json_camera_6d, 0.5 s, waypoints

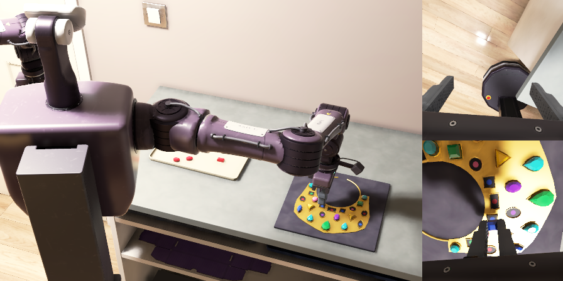R 317 164 1818, 3 78 63, -35 60 -72, 13. L -505 -97 1933, 3 78 63, 100 -3 -2, 110. Base. Camera 1320, -3 -78 -63
{"right": {"position": [0.317, 0.164, 1.818], "rotation": [0.934, 0.200, -0.295, -0.355, 0.598, -0.719], "gripper": 0.013}, "left": {"position": [-0.505, -0.097, 1.933], "rotation": [-0.001, -0.625, 0.780, 1.000, -0.025, -0.019], "gripper": 0.110}, "base": [0.000, 0.000, 0.000]}

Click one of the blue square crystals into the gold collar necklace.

{"right": {"position": [0.319, 0.167, 1.819], "rotation": [0.934, 0.198, -0.296, -0.355, 0.599, -0.718], "gripper": 0.000}, "left": {"position": [-0.505, -0.097, 1.933], "rotation": [-0.001, -0.627, 0.779, 0.999, -0.026, -0.019], "gripper": 0.110}, "base": [0.000, 0.000, 0.000]}
